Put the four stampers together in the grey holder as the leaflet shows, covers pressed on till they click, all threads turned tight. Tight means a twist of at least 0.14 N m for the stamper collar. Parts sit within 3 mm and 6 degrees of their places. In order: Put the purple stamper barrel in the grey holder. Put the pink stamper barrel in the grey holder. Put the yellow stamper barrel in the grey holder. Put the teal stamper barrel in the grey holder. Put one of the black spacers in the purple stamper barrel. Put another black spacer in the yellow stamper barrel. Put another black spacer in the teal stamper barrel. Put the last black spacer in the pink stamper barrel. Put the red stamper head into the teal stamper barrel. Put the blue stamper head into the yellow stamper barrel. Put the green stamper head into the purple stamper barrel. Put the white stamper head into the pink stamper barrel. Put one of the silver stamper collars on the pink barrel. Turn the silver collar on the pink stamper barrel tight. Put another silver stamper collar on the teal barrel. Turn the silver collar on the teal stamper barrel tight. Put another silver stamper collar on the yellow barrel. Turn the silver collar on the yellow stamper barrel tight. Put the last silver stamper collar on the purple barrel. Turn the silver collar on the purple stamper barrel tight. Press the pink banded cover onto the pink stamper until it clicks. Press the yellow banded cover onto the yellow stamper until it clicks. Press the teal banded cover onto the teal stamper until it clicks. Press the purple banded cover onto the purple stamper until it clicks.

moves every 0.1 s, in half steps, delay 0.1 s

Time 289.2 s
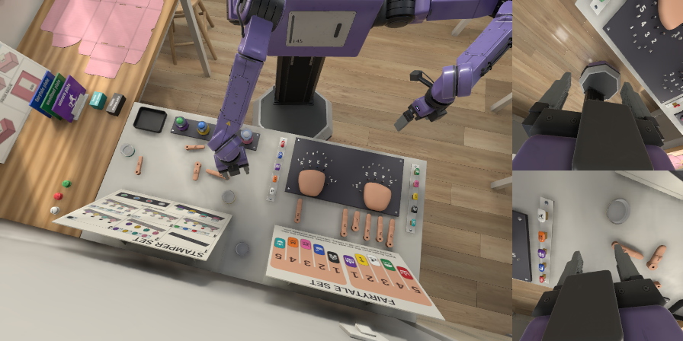C573 R476729313505600492403503476060e499634383 L620707354500600500407500462094e675654419

R464526421513512507500
R476530450511510506500
R489524474507506504500
R496514490
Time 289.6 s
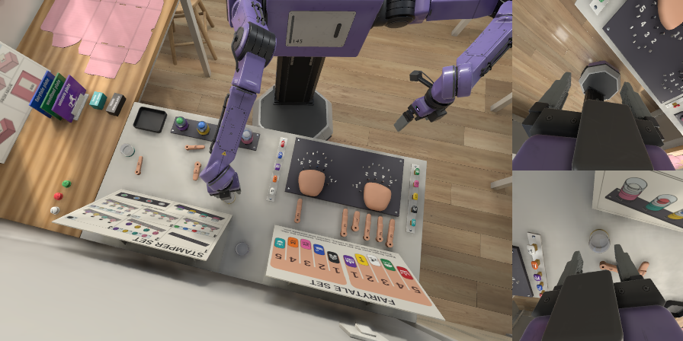C573 R470733301501600499402501482060e495646375 L620707354500600500407500462094e675654419

hold
hold
hold
R500514500e510514496
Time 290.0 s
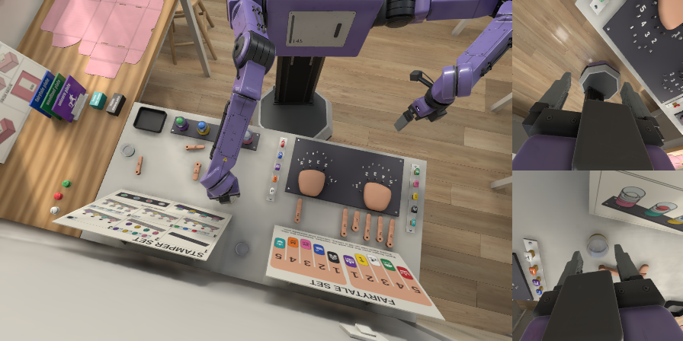C573 R470735300500600500401500484060e495649374 L620707354500600500407500462094e675654418

R501526499e516526493
R501540499
R501542499
R500536500
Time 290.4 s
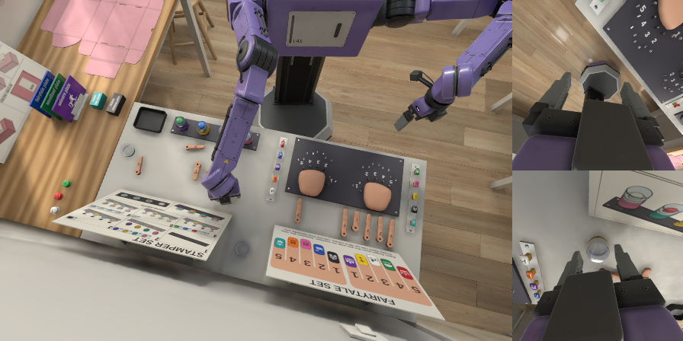C573 R470739300500600500401500483060e497652373 L620707354500600500407500462094e675654418

R497526500
hold
hold
hold
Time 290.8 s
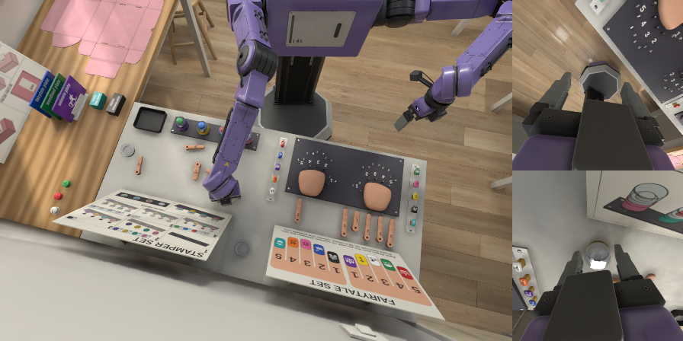C573 R470743300500600500401500483060e497655372 L620707354500600500407500462094e675654418

R500500500500500500460
R501500501500500500460
R500500500500500500460
R500500500500500500490
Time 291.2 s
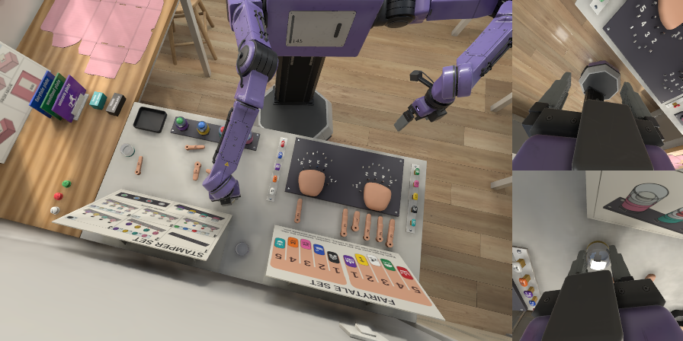C573 R470743300500600500401500483042e497655372 L620707354500600500407500462094e675654418

R500500500500500500490
R500500500500500500490
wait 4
R499480504
R494460514
R484446538
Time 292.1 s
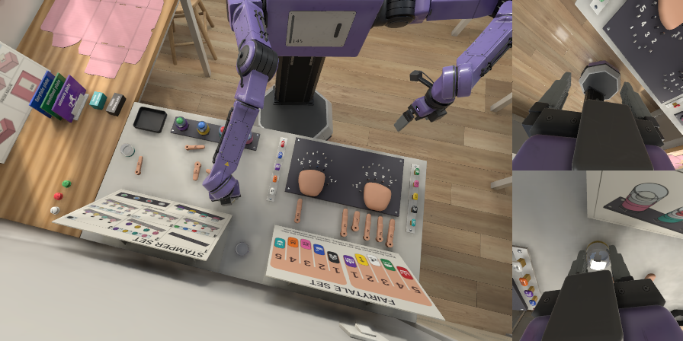C573 R470742300500600500401500483042e497655372 L620708354500600500407500462094e675654418

R473444569
R461452600e524410547
R453460620e520406554
R449466633e514410557
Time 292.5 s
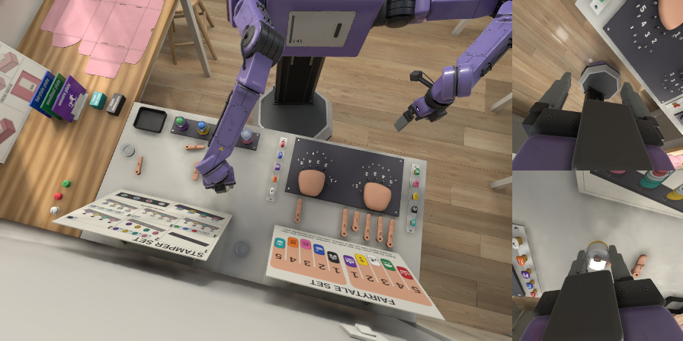C573 R465733313500600499401500484042e501641379 L620708354500600500407500462094e674654418

R447470640e503412559
R446472641e494418562
R447472643e488424562
R446472641e488432562
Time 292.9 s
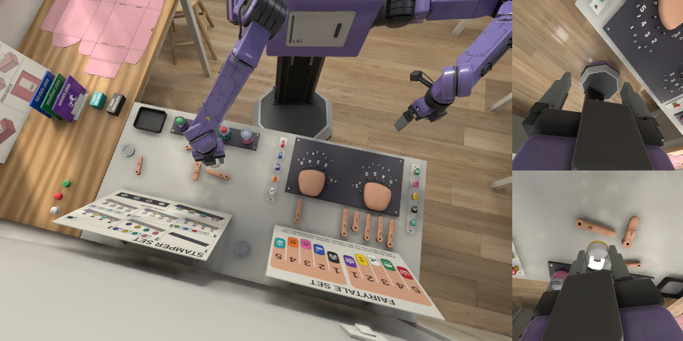C573 R456728335500600499401500484042e501627389 L620708354500600500407500462094e674654418

R447472640e488436562
R447474637e484442561
R450478631e481450558
R461490603e483466542
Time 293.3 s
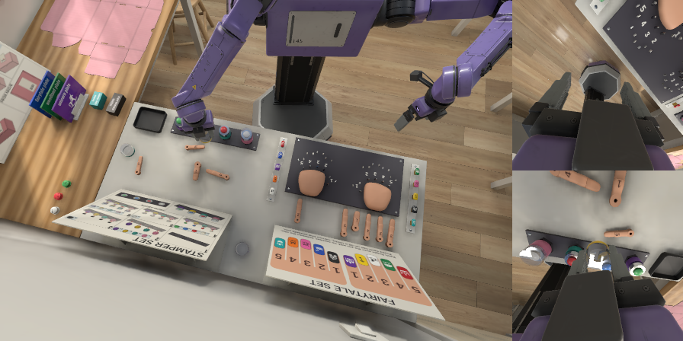C573 R448724356500600499401500484042e499617399 L620707354500600500407500462094e675654418

R473504572e484480524
R486510540
hold
hold
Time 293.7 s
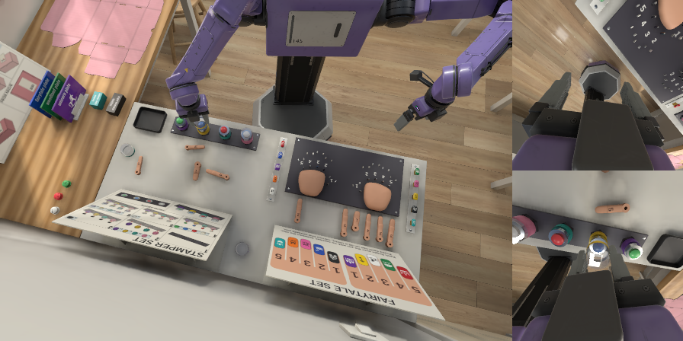C573 R444724365500600500401500483042e497615402 L620707354500600500407500462094e675654418

hold
hold
hold
R500514500
R500526500500502500500
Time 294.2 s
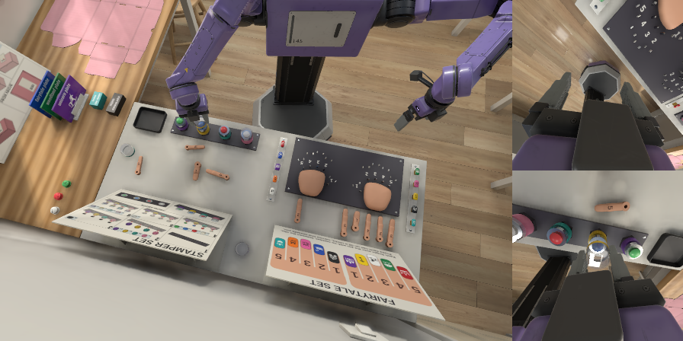C573 R444725365500600500401500483042e496615402 L620707354500600500407500462094e675654418

R500532500500504500500
R500528500500510500500
R500520500500522500500
R500514500500536500500e509512486
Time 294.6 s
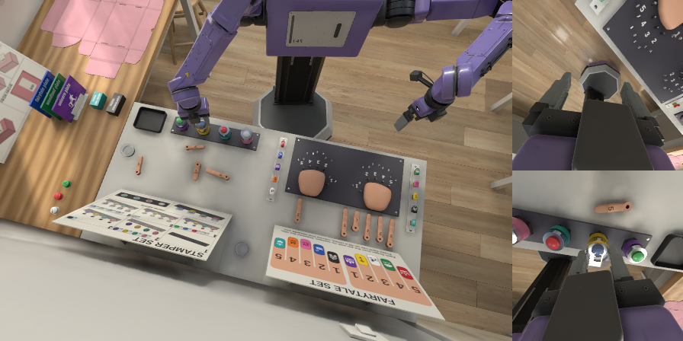C573 R444729365500600501401500488042e495617398 L620707354500600500407500462094e675654418

R500510500500544500500
R500510500500548500500
R500512500500548500500
R499512499500546500500
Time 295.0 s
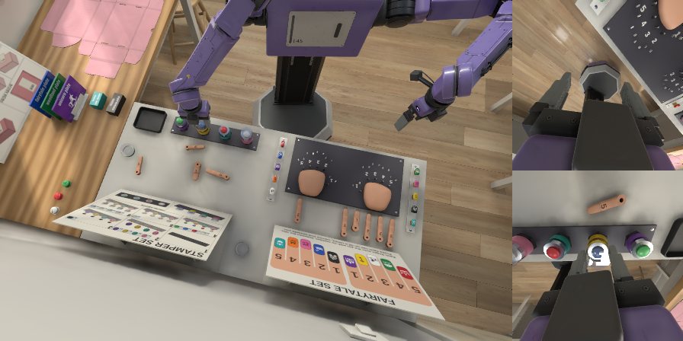C573 R444731365500600500401500513042e498619396 L620708354500600500407500462094e675654418

R500508500500532500500
hold
hold
hold
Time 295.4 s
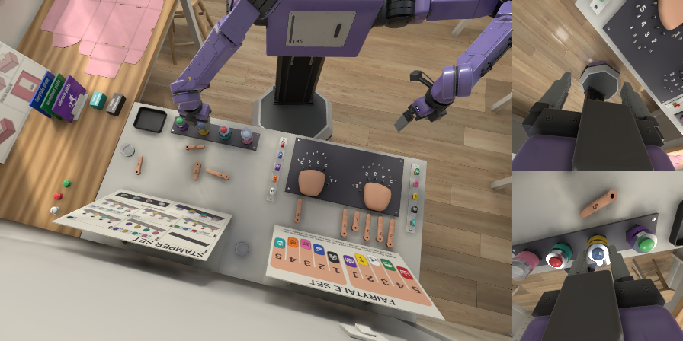C573 R444732365500600500404500527042e500621394 L620707354500600500407500462094e675654418

hold
R500508500
R500518500
R500524500e487504490
R499524501e486504491
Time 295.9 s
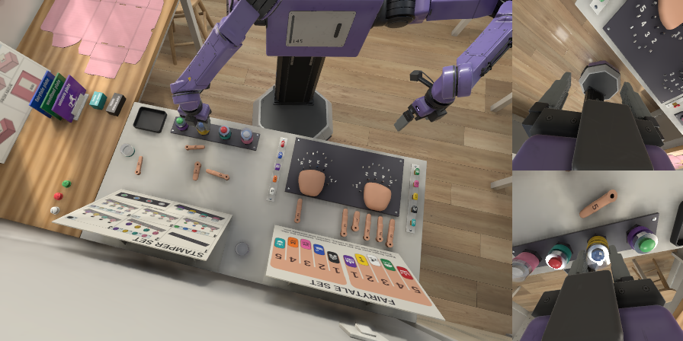C573 R444733365500600500404500527042e499622394 L620707354500600500407500462094e675654418

R500524500e487504490
hold
R500514500
R500504500
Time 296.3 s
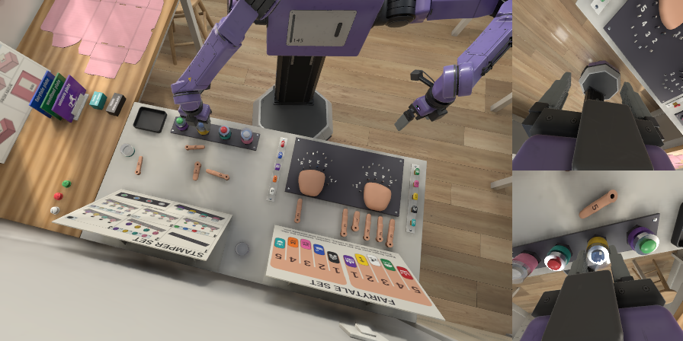C573 R444733365500600500404500527042e498622393 L621707355500600500407500462094e675653418

R500498500
R500492500
hold
hold
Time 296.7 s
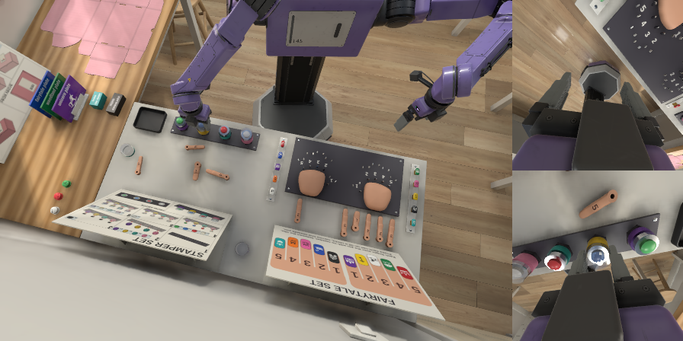C573 R444733365500600500404500527042e499622394 L620708354500600500407500462094e675654418

hold
hold
hold
R500502500
R500506500
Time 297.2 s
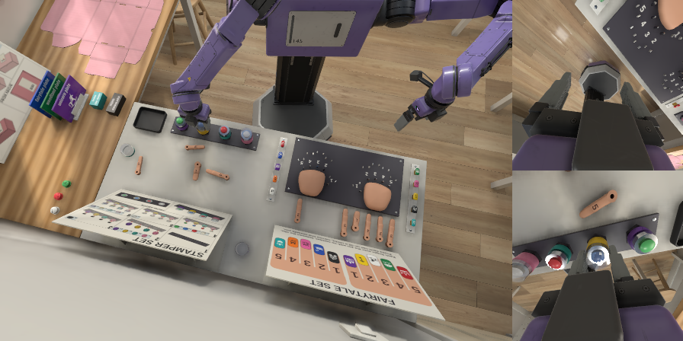C573 R444733365500600500404500527042e499621394 L620707354500600500407500462094e675654418

hold
R500506500500500500516
hold
hold
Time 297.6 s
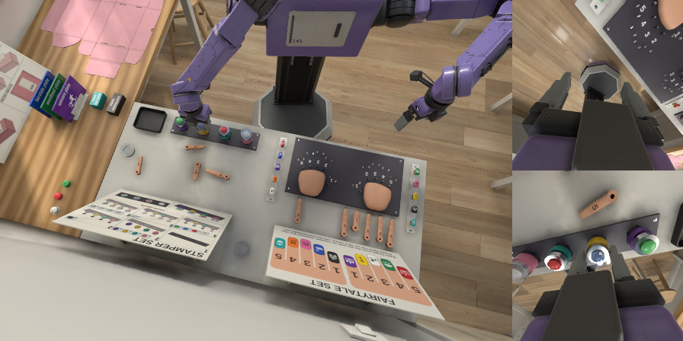C573 R444733365500600500404500527058e499622393 L620707354500600500407500462094e675654418

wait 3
R500478500500496500500
R497460494500492500500
R487450470500484500500e500488514
R472458446500480500500e479498498
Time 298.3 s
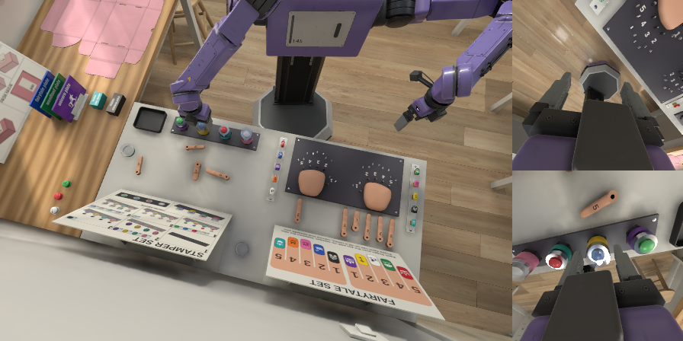C573 R444730365500600500403500524058e500620395 L620707354500600500407500462094e675654418

R442476430500476500500e446510477
R414494430500476500500
R387506446500476500500e417538447
R369512464500476500500e418554440
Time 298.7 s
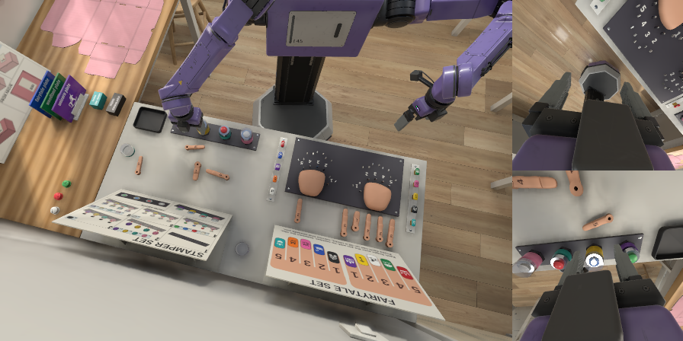C573 R435726354501600501401501512058e490623390 L620708354500600500407500462094e675654419

R357514478499474501500e422568439
R353514482499474501500e422580442
R352514484499474501500e418588446
R350512482499474501500e414596453
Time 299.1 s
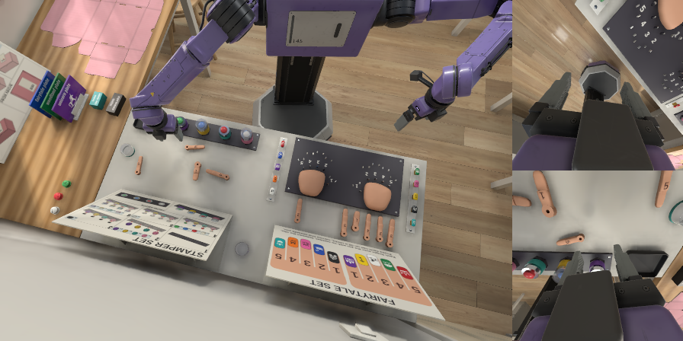C573 R414728350501600501400501498058e477635381 L620708354500600500407500462094e675654419

R350512482499474501500e407604463
R352514484499474501500e397606478
R354514484499474501500e388608495
R364516485499474501500e387608511
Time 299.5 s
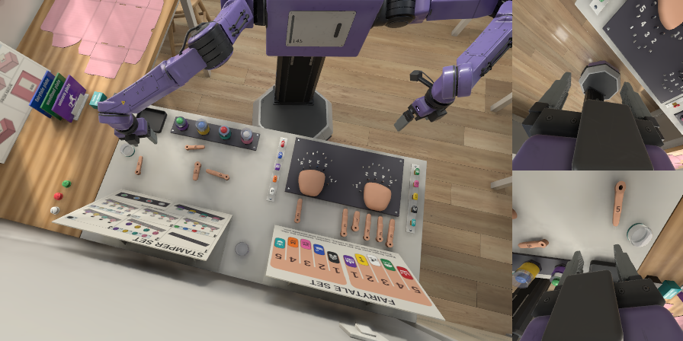C573 R393730348501600501401501486058e466647377 L620708354500600500407500462094e675654419

R395522488497478503500e408590515
R431528493497482503500e438570514
R465524496e466540508
R486514497499494501500
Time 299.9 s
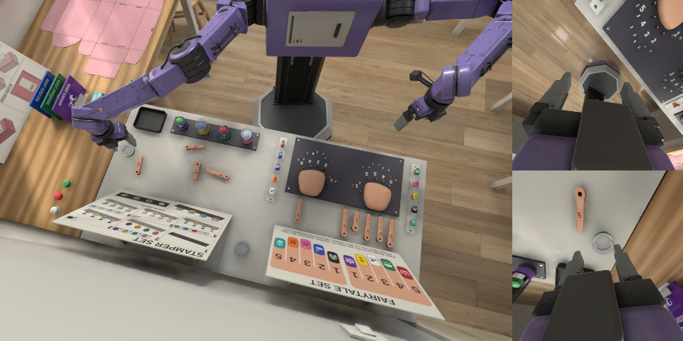C573 R374733346501600501404501473058e449664379 L620707354500600500407500462094e675654419

hold
hold
hold
hold
R500514500
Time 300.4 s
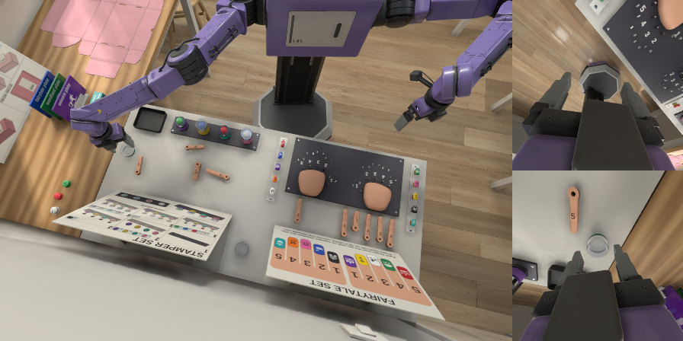C573 R373735345500600500404500471058e448664379 L620707354500600500407500462094e675654418

R500526500
R500540500
R500542500
R500536500
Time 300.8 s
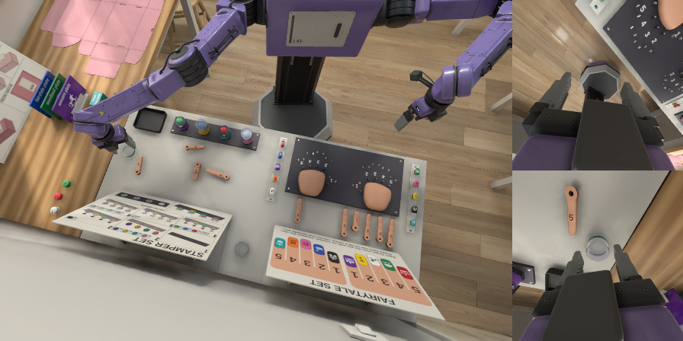C573 R373740345500600500404500471058e448667379 L620707354500600500407500462094e675654418

R500524500
R500514500
hold
hold
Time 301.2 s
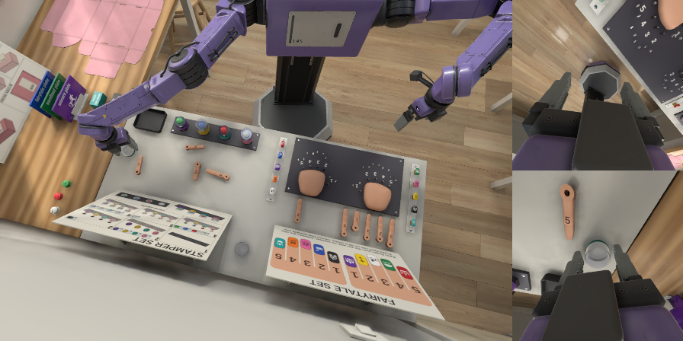C573 R373743345500600500404500471058e447669379 L620707354500600500407500462094e675654418

R500500500500500500460
R500500500500500500460
R500500500500500500460
R500500500500500500490
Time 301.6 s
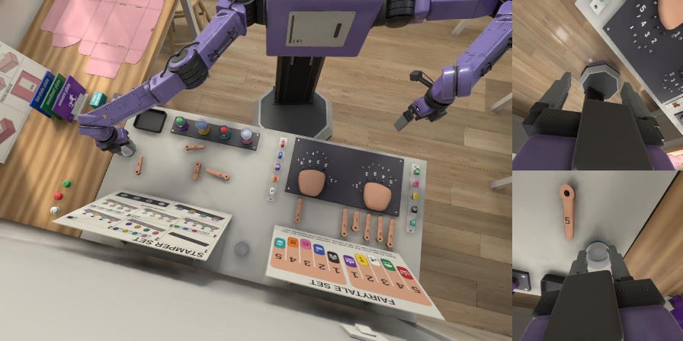C573 R373743345500600500404500471042e447669379 L620707354500600500407500462094e675654418

R500500500500500500490
R500500500500500500490
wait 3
Re494484506
hold
R503486500500490500500
R508468500500478500500
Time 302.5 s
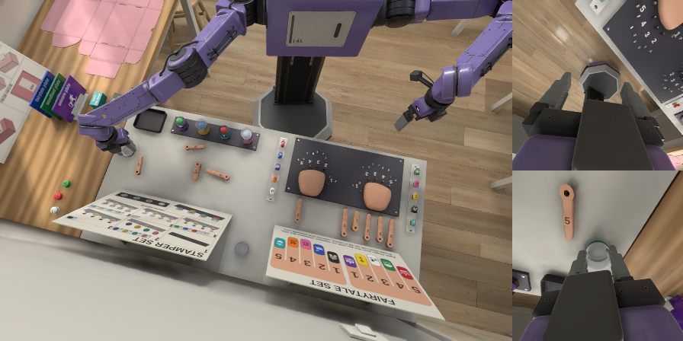C573 R373743345500600500404500471042e447667379 L620707354500600500407500462094e675653418

R531452500500458500500
R565446500500440500500e564420485
R600452499500426500500e592404482
R629462499500418500500e610400486
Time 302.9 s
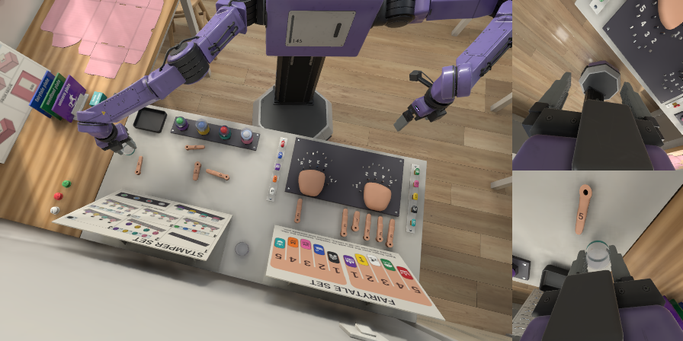C573 R377737345500600500411500454042e451661378 L620707354500600500407500462094e675653418

R646470499501416499500e619406495
R653476501501414499500e619412506
R654476502501414499500e614418516
R654478502503414500500e610424526
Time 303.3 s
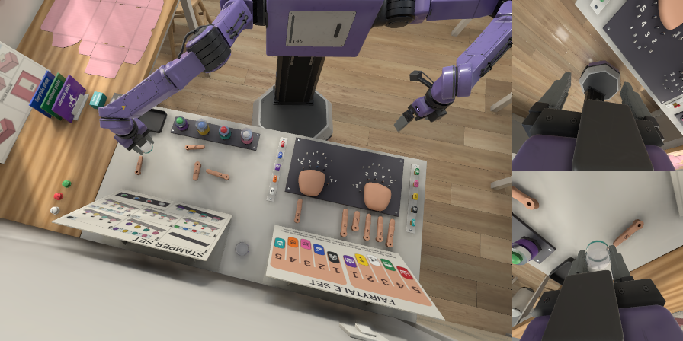C573 R400732345500600499444499417042e473642377 L620708354500600500407500462094e674654418

R654478502503414500500e607430534
R656480501503414500500e602436543
R654478505501414499500
R651478511501416499500
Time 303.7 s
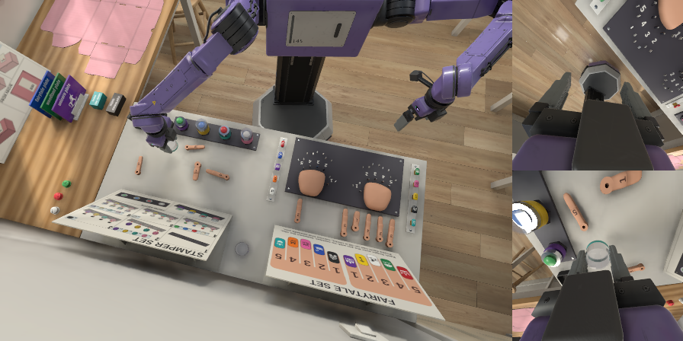C573 R425728345499600500488500401042e490631383 L620708354500600500407500462094e674654418

R647478526501416499500e573434571
R640480542501416499500e552426586
R633480560501414499500e532420601
R624480574501414499500e525424610
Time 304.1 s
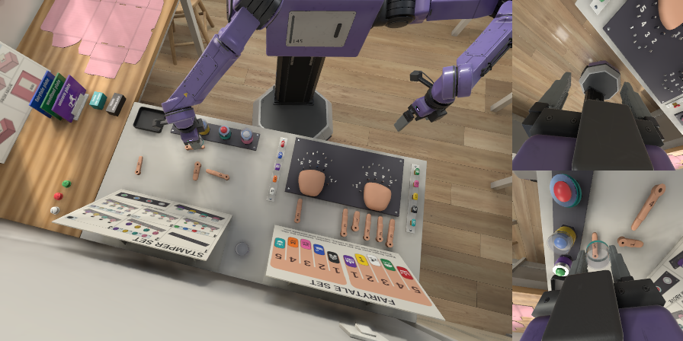C573 R445725348499600500527500404042e499623392 L620707354500600500407500462094e674653418

R604488571501422499500
R576502557501436499500
R547510536503456497500e508486531
Re504496510
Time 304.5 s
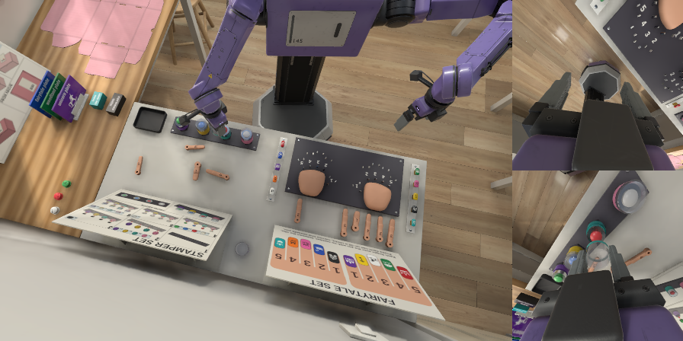C573 R463723359499600500568500426042e503613408 L620707354500600500407500462094e674654418

R508506506501488499500
hold
hold
hold
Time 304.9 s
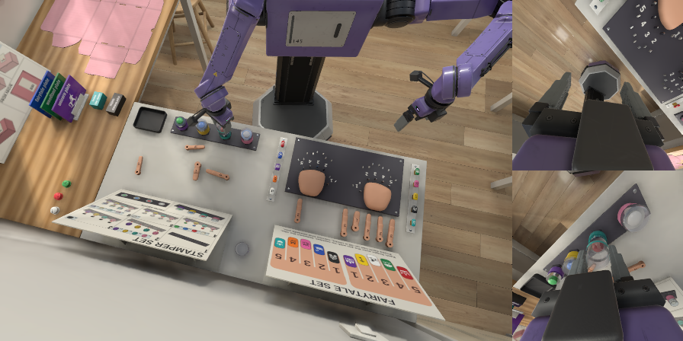C573 R465724360500600501573500432042e504613408 L620707354500600500407500462094e675654418

R499514499
R499526499500502500500
R497532500500504500500
R497528500500510500500
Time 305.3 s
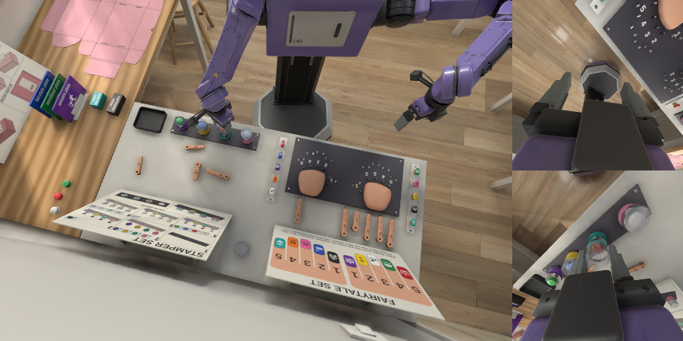C573 R465727360500600501573500432042e503614406 L620707354500600500407500462094e675654418

R500522500500522500500e493506487
R500514500500536500500e493504490
R500510500500544500500e499504493
R500510500500548500500e501504493
